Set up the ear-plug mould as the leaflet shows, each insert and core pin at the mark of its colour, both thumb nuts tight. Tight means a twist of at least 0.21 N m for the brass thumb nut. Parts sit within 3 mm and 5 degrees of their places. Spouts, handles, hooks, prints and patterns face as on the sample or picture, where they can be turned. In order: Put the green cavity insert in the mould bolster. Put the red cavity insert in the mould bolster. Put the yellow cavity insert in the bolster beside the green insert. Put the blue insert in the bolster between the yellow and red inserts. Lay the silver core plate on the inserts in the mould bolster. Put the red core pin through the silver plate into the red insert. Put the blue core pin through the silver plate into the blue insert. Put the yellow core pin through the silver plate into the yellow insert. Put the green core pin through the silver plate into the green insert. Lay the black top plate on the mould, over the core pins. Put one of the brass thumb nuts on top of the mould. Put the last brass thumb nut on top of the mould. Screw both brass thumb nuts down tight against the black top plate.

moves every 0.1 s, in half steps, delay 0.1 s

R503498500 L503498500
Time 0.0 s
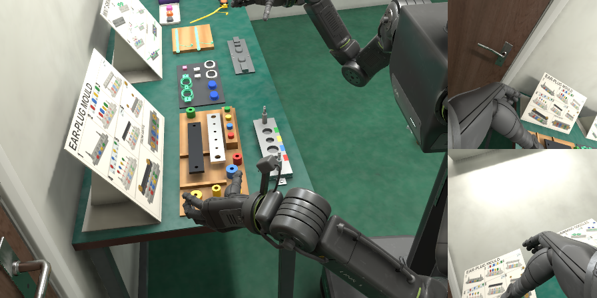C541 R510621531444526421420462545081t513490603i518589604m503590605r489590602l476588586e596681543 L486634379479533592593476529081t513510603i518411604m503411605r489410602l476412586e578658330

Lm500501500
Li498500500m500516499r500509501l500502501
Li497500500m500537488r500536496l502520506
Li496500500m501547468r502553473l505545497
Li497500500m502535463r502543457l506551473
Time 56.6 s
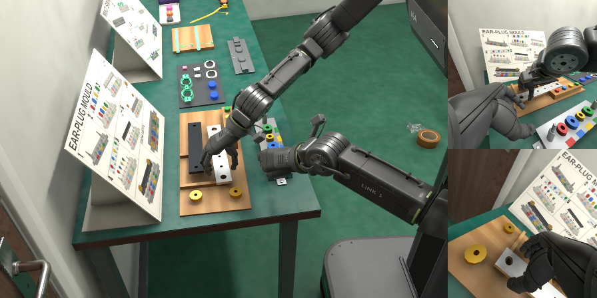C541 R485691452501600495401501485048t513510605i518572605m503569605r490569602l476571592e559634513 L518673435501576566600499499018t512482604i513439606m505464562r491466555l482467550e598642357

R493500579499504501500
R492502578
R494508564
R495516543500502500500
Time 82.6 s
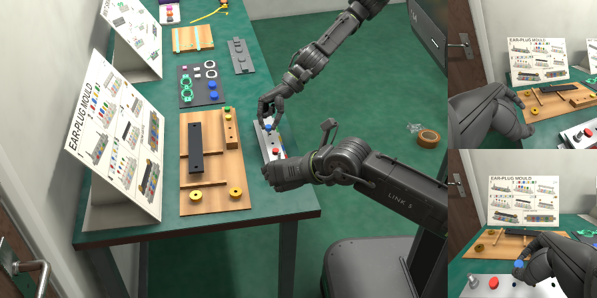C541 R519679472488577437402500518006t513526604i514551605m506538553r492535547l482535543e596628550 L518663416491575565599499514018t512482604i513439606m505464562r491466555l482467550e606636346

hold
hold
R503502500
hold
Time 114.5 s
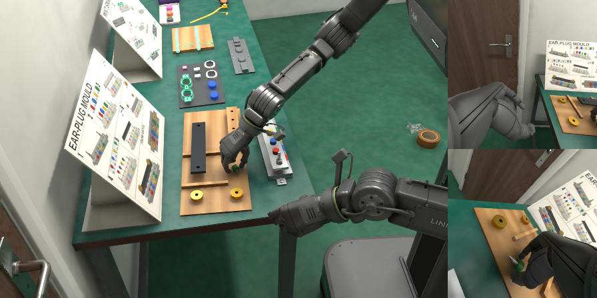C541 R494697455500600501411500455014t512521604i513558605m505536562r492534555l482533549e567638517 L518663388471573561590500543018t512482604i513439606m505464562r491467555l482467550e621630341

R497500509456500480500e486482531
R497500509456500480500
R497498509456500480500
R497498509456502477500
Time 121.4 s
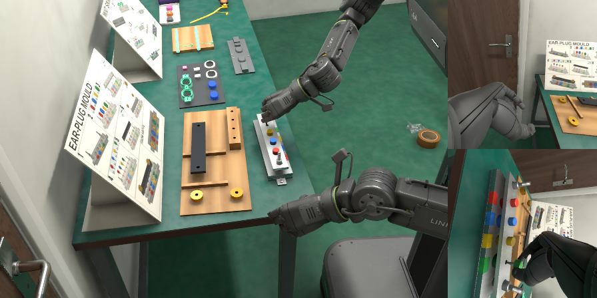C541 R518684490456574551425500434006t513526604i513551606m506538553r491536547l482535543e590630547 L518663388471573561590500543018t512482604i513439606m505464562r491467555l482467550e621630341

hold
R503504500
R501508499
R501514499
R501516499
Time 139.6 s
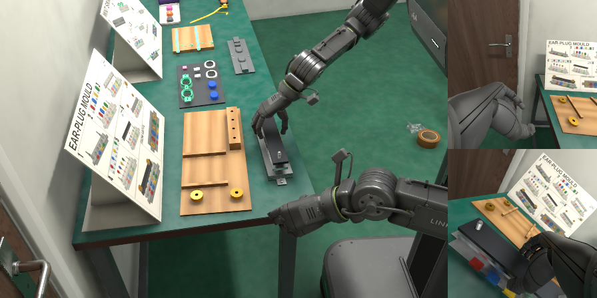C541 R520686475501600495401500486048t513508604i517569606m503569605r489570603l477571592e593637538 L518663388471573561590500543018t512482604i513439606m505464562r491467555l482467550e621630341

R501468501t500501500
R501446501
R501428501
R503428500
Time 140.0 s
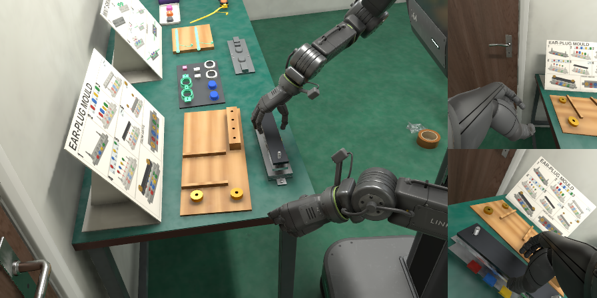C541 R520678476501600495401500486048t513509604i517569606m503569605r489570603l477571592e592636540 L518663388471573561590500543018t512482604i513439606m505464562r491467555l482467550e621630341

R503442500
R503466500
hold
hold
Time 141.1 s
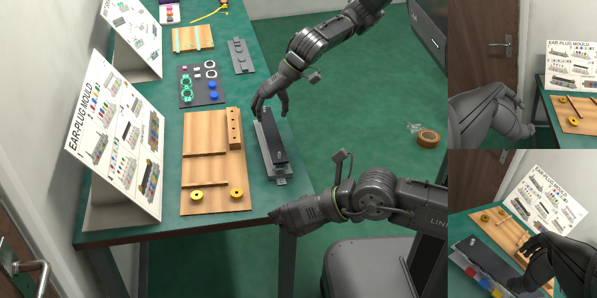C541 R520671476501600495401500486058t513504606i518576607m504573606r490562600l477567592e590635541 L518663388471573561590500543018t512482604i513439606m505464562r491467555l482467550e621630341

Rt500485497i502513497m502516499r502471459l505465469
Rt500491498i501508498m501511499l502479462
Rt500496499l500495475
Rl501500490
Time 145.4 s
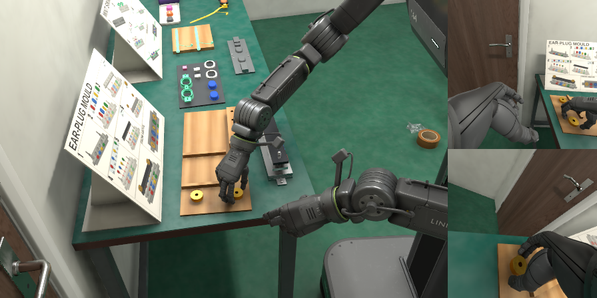C541 R495696432500600500438500421040t513513604i520565605m505566605r492533555l482532550e557633503 L518663388471573561590500543059t512501605i517417606m503442599r491467555l482467550e621630341

Lm502478502
hold
hold
Rt500505500i500495500m500495500 Lt500495501i500506501m500506500
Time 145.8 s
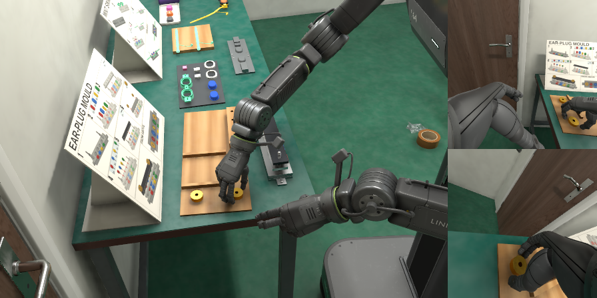C541 R495696432500600500438500421040t513513604i520565605m505566605r492533555l482532550e557633503 L518663388471573561590500543081t513510603i520411604m505410606r491467555l482467550e621630341

Lt500489501i500511501m500512500
Rt500505500i500495500m500495500 Lt499486501i500512500m500511500
Rt500504500i500495500m500495500 Lt499488500i500510500m500511500
Rt500504500i500495500m500495500 Lt500489500i500511500m500511500
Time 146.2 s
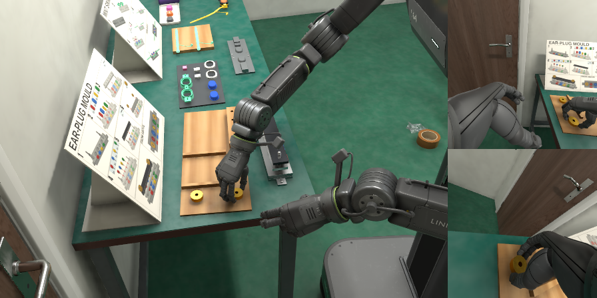C541 R495696432500600500438500421029t513518604i520559605m505560605r492533555l482532550e557633503 L518663388471573561590500543060t512496605i520425605m505423606r491466555l482467550e621630341

Rt500499500i500498500m500495500 Lt500498500i500501500m500508500
Rt500505499i499498499m500498499 Lt500493500i500503500m500502500
Rt501514497i499495499m500496498r500501498l500501499 Lt500498500m500502500
Rt502518496i499494499m500495498r500500497l501500498 Lt500496500i500504500m500504500
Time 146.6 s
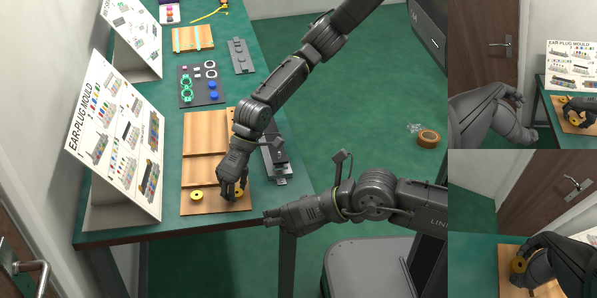C541 R495696432500600500438500421026t513519604i520558605m505558605r492534555l482533549e557633503 L518663388471573561590500543047t512489605i520430606m505430606r491467555l482467550e621630341

Rt501516496m500494498l501500498 Lt500499500i501500500m500501500
Rt501516496i499491498m500492498r500500498l501500498 Lt501490499i500504500m500505499r500500499l500500499
Rt501515496r500500498l501500498 Lt500499500i500502500m500501500r501500500l501500500
Rr500500498l500500498 Lt500495499i500504499m500504499
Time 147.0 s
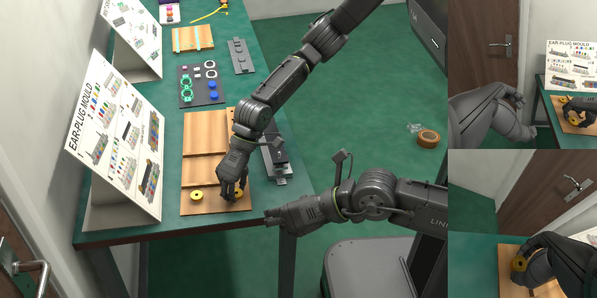C541 R495696432500600500438500421025t513520604i520558606m506558605r492534552l483533547e557633503 L518663388471573561590500543037t513484604i520434606m505435605r492466555l482467549e621630341

Lt500503500i500501500m500499500r500500501l500500501
R503490503m499492497r500500498l500500498
R503474503
R502454518499504501500 L496500507496502499500
R499436544499510501500t501517496i499491498r500501499l500501499 L485504516491504497500
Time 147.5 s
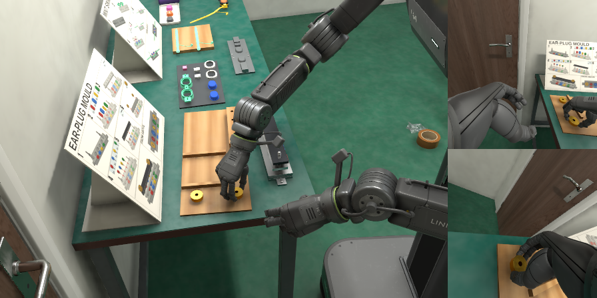C541 R495694432500600500438500421025t513520604i520558606m505557605r492533549l482533544e557633505 L518663388471573561591500543040t513486604i520435606m505434605r492467556l482467550e621630341

R500428575500516500500t501518495i499490497m500491497r500501499 L465512530484510496500
R500426598500520500500t501520494i499489497m500490496 L444518546476516496500
R501426609500524500500t502522493i498488497m500489496r500501499l500501499e519482596 L428524558469520495500
R499428613500524500500e519476596 L419528567465522494500
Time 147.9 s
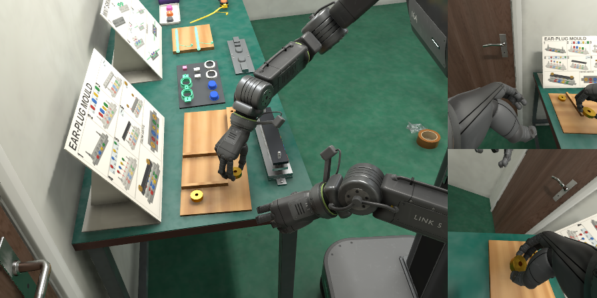C541 R495682444500600500431500428024t513520604i521557605m505557605r492534548l482534544e560632519 L511666393477580556593502537040t513487604i520435606m505434605r492467556l482467550e609635345

R501428615500526500500 L416530569463524492500
R501430615500524500500r499501499 L415530571462524494500
R502436602500522500500 L416528569462524494500
R502448582501518499500 L416528569462524494500
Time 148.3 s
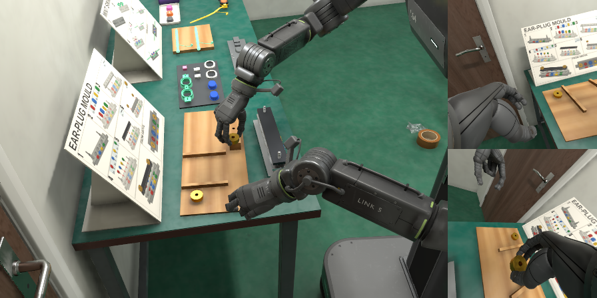C541 R494670463499600500421499438024t513520604i520557606m505557605r492535547l482535543e564627534 L497672404487591540597504523040t513487604i520435606m505434605r492467556l482467550e588639354

R501464554500512497500 L415530568462524494500
R501482528 L415532568463524492500
R500492511500502500500 L415532568463524492500
L418532568465524494500
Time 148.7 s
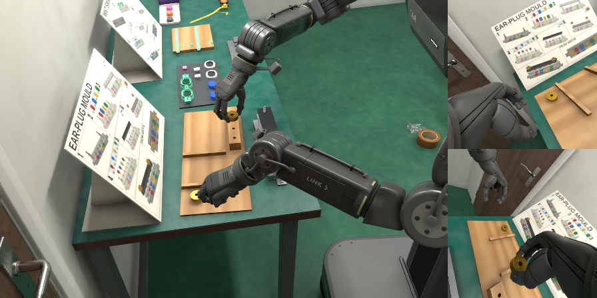C541 R494665472500600500417500444024t513521604i520557606m505557605r491536547l482535543e566625539 L483678415495598520600503508040t513487604i520435606m505434605r492467556l482467550e569637368

L428526561469522495500
L444520546474516498500
L465512530482510499500
L483506514
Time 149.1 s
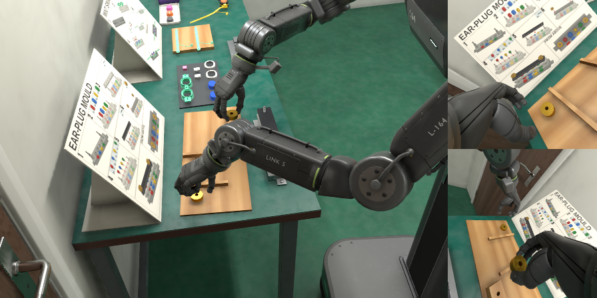C541 R494665472500600500417500444024t513521604i520557606m505557605r491536547l482535543e566625539 L470683424500600502600500496040t513487604i520435606m505434605r492466556l482467550e556632381

L496502504497502500500
hold
hold
hold
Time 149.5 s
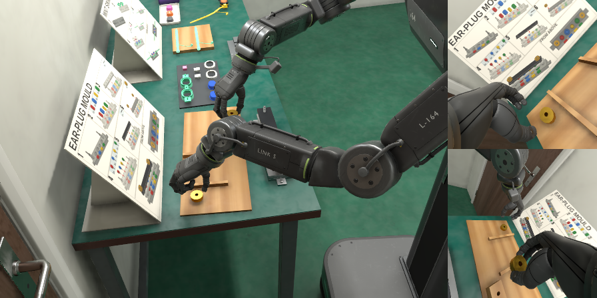C541 R494665472500600500417500444024t513521604i520557606m505557605r491536547l482535543e566625539 L469684426500600500600500494040t513487604i520435606m505434605r492467556l482467550e555632382

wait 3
Rt501521493i498488496r500501500
hold
hold
L503514508500504500500
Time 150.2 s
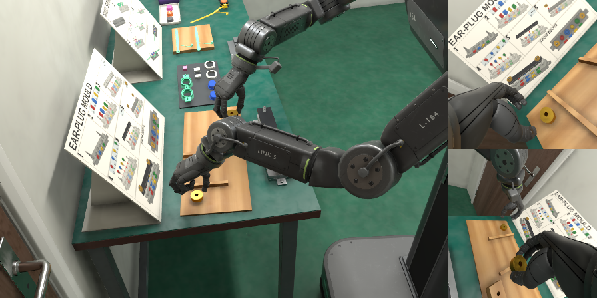C541 R494665472500600500417500444024t512520604i520557605m505557605r491536547l482535543e566625539 L469684426500600500600500494040t513487604i520435606m505434605r492467556l482467550e556632382

L502528518500510500500
L503546528500514500500
L503554531500514500500
L505552524500510500500
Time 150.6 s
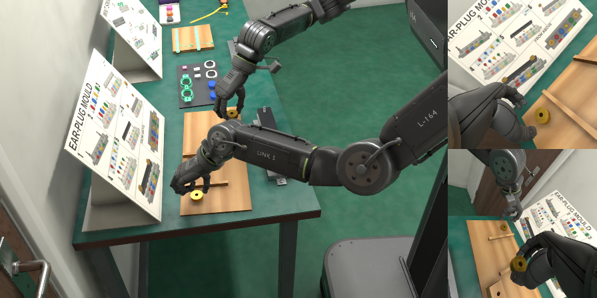C541 R494665472500600500417500444024t512520604i520557605m505557605r491536547l482535543e566625539 L469689429500600500599500489040t513487604i520435606m505434605r492466556l482467550e555632386

L504540513501506501500
L503524503
hold
hold
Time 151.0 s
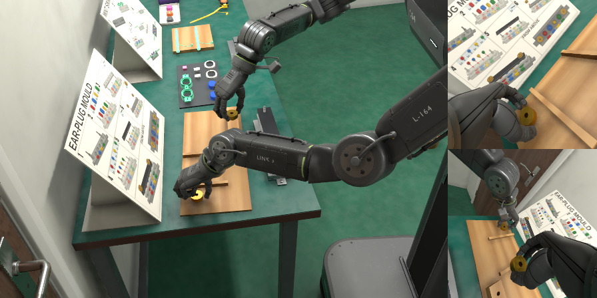C541 R494665472500600500417500444024t512520604i520557605m505557605r491536547l482535543e566625539 L469696431500600500599500485040t513487604i520435606m505434605r492467556l482467550e555632389

hold
hold
Lt500495500i500506500m500505500
hold
Li500506500m500505500
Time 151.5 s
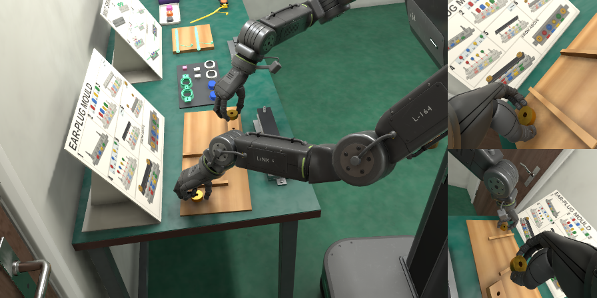C541 R494665472500600500417500444024t512520604i520557605m505557605r491536547l482535543e566625539 L469696431500600500599500485033t513484604i520439606m505438605r492467556l482467550e555632389

Lt500496500i500506500m500505500
Li500506500m500505500
Lt500501500i500501499m500505500
Li500500499m500505500
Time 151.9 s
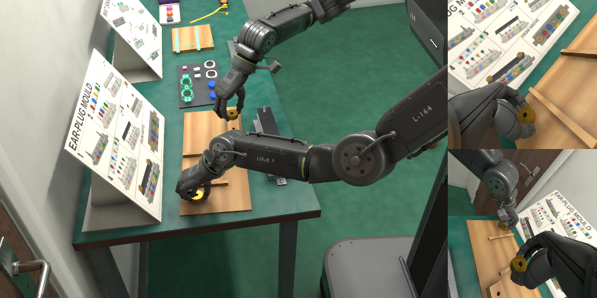C541 R494665472500600500417500444024t512520604i520557605m505557605r491536547l482535543e566625539 L469696431500600500599500485028t513483605i520443606m505443605r492467556l482467550e555632389

Lt500498500i500504500m500500499
Lt500488498i499508499m500503499r500500498l500500499
Lt501481496i499510498m500505498l501500498
L503492500m500506498r500500497
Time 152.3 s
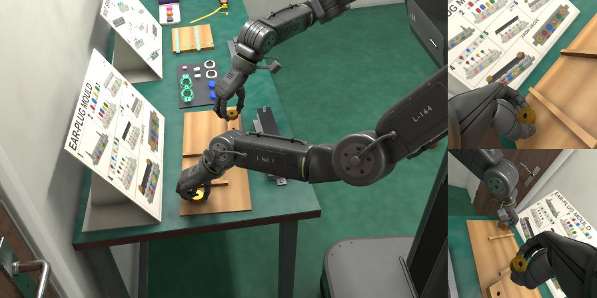C541 R494665472500600500417500444024t512520604i520557605m505557605r491536547l482535543e566625539 L469696431500600500599500485025t512482604i520444606m505444605r492466554l482467549e555632389

L503476500t502482496i498510497m500507498l501500498
L501454499t502483496m500507497r500500498l501500498e494492480
L501430499i498511497r500500498
L503420497t503481495m500508497r500500498l500500498
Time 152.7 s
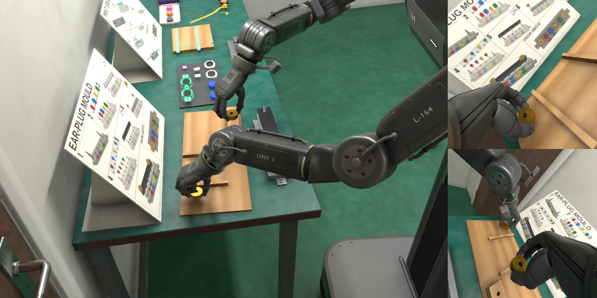C541 R494665472500600500417500444024t512520604i520557605m505557605r491536547l482535543e566624539 L469690431500600500599500485025t512482605i520444606m505444605r492467552l483467547e554631386

L504428499t503479494i498512496m500508497r500500498l500500498
L504448499t503477493i498513496m500509497r500500498l500500498
L503470500t503476493i498514496r500500498l500500498
Lr500499498
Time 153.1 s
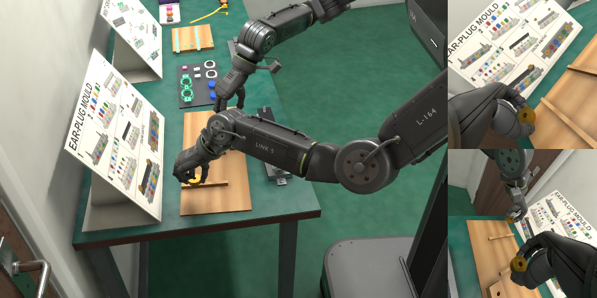C541 R494665472500600500417500444024t512520604i520557605m505557605r491536547l482535543e566624539 L469680431500600500599500485024t513481605i520444606m506444605r492467550l482467545e554630383

Lm499510496l500499499
hold
L501498499
Lr500499499l500499499
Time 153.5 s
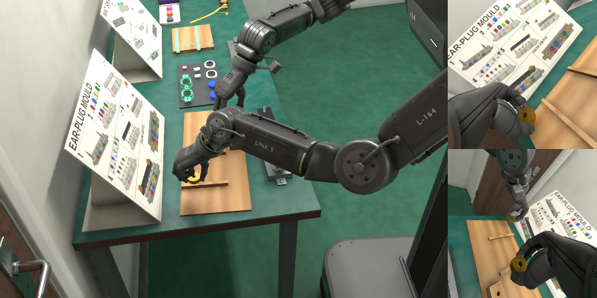C541 R494665472500600500417500444024t512520604i520557605m505557605r491536547l482535543e566624539 L469680431500600500599500485024t513481605i521444606m505445605r492466548l482466544e554630383

B497493503
B491481507
B484468512
Li498514495r499499499 B479458515
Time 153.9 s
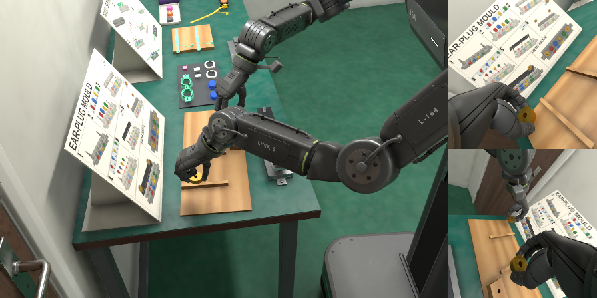C541 R496665475500600500418500442024t512520604i520557605m505557605r491536547l482535543e568624546 L472680434500600501599500487024t513481605i521444606m505445605r492465547l482465543e559630389

B476451518
R504498504 B474447519
B474446520
B476450518
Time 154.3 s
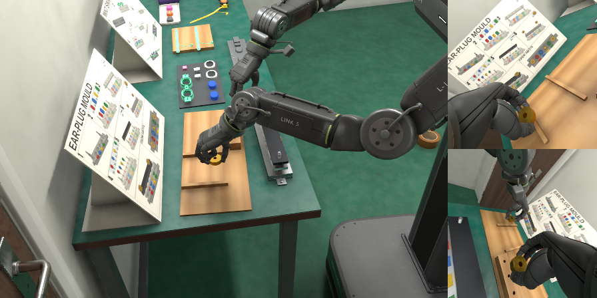C541 R506665492500600500422500438024t512520604i520557605m505557605r491536547l482535543e572624565 L485680450500600500600500493024t513481605i521445606m505445605r491464547l482465543e572630408

B480457516
B485468512
B490480508
B496492503
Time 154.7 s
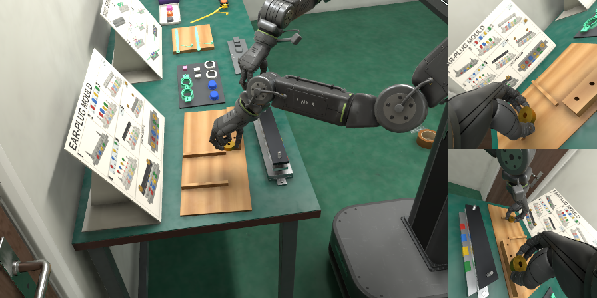C541 R511665503500600499424499435024t512520604i520557605m505557605r491536547l482535543e574624577 L491680460500600500600500497024t513481605i521445606m505445605r491464547l482465543e580630421

hold
Li497514495m500508497
hold
hold
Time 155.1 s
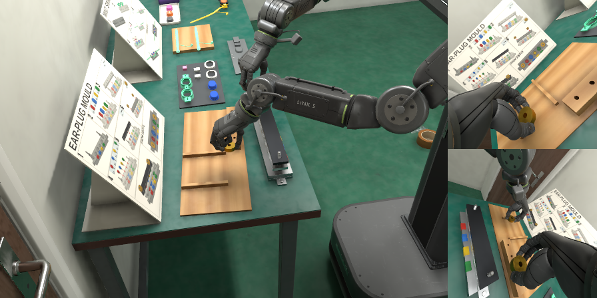C541 R511665502500600500424500435024t512520604i520557605m505557605r491536547l482535543e574624577 L491680458500600500600500497024t513481605i521445606m505445605r491464547l482465543e581630421

hold
hold
hold
hold
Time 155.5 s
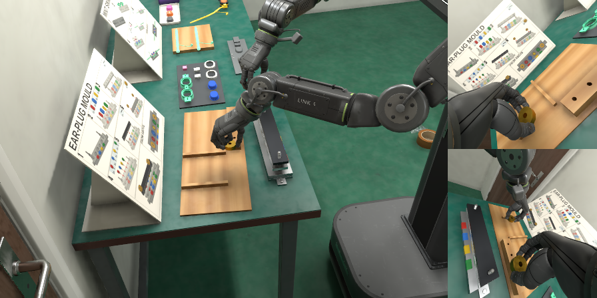C541 R511665503500600500424500435024t512520604i520557605m505557605r491536547l482535543e575624578 L491680459500600500600500497024t513481605i521445606m505445605r491464547l482465543e581630421

hold
hold
L506496500
R504500499500494500500 L523492494500502500500
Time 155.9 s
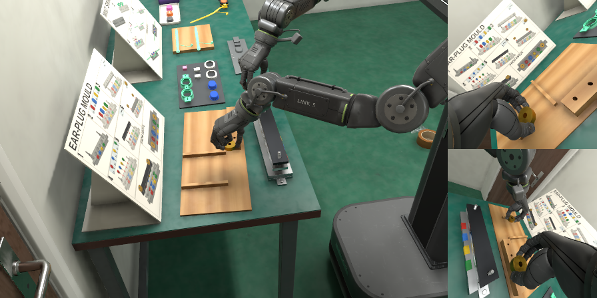C541 R511665503500600500424500435024t512520604i520557605m505557605r491536547l482535543e575624578 L491680459500600500600500497024t513481605i521445606m505445605r491464547l482465543e581630421

R506500497500486500500 L545486488500504500500
R508502497500476500500 L576476479500506500500
R510504496500466500500 L603466471500508500500
R511508497500460500500 L622462468500510500500
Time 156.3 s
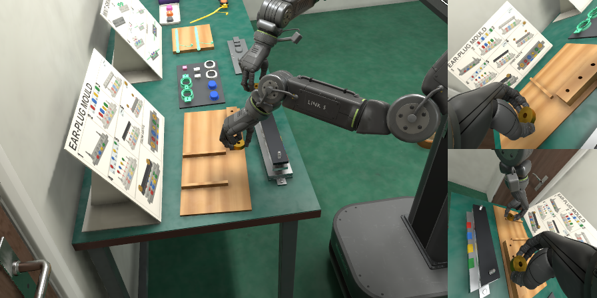C541 R512666502500600500433500426024t512520604i520557605m505557605r491536547l482535543e574623578 L501677456500600500600500494024t513481605i521445606m505445605r491464547l482465543e588634413

R513508496500456500500 L625462468500510500500
R511508497500456500500 L610468472500510500500t504476492
R513508496499456501500 L583474480
R511508497500456500500 L551484488500504497500
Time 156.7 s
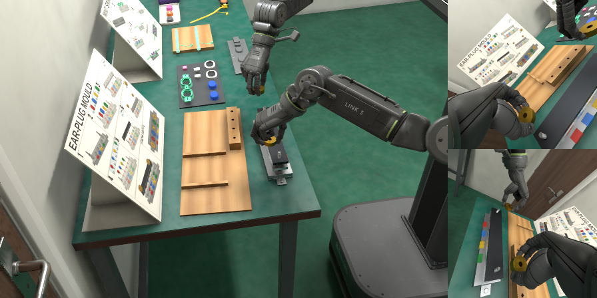C541 R514667502500600500454500411024t512520604i520557605m505557605r491536547l482535543e572621579 L520671451499600500599501489024t513481605i521445606m505445605r491464547l482465543e602636401

R511508497500456500500
R511508497500454500500
R513508496500454500500
R513508496500456500500 L503498500
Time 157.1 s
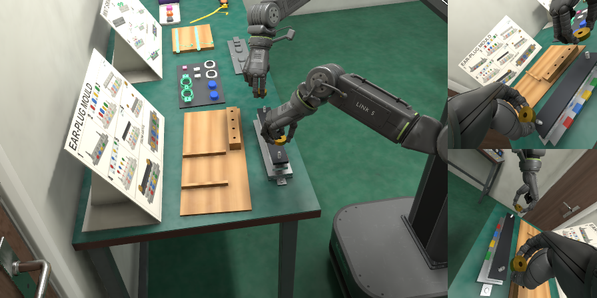C541 R515669501500600500479500402024t512520604i520557605m505557605r491536547l482535543e569620577 L523670451500600500599500488024t514481604i521444606m505445605r491464547l482465543e603636399

R514508497500458500500
R511506497500466500500
R508504497500474500500
Lt502477493i497516495
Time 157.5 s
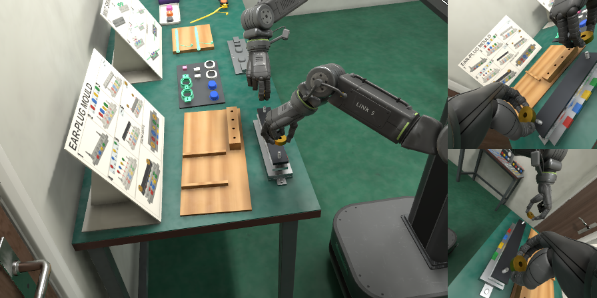C541 R517670500500600500500500400024t512520604i520557605m505557605r491536547l482535543e567619575 L523670451500600500599500488024t514481604i521444606m505445605r491464547l482465543e603636399

hold
R503498500500498500500
hold
hold
hold
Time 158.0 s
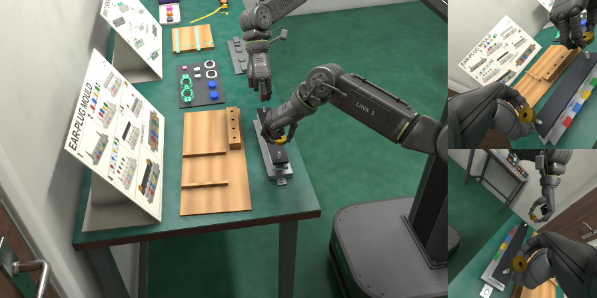C541 R517671500500600500503500400024t512520604i520557605m505557605r491536547l482535543e567619574 L523670451500600500599500488024t513481604i521444606m505445605r491464547l482465543e603636399

R501512501501500501500 L500514500
R501526501 L499528499
R503536500 L500538497e503502500
R503536500 L500538497
R503532500 L501532499
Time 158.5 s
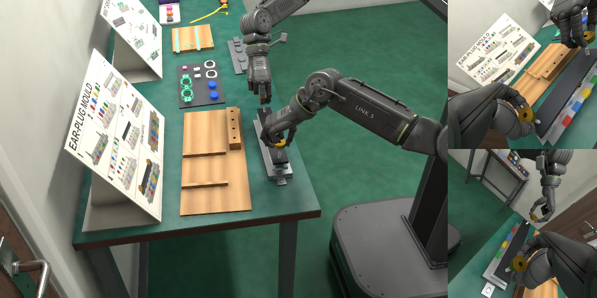C541 R517675501500600500503500400024t512520604i520557605m505557605r491536547l482535543e568621573 L522675451500600500599500488024t513481604i521444606m505445605r491464547l482465543e604636399

R503526500 L503526500
R503520500 L503522500
R503516500 L503518500
R503510500 L501512499
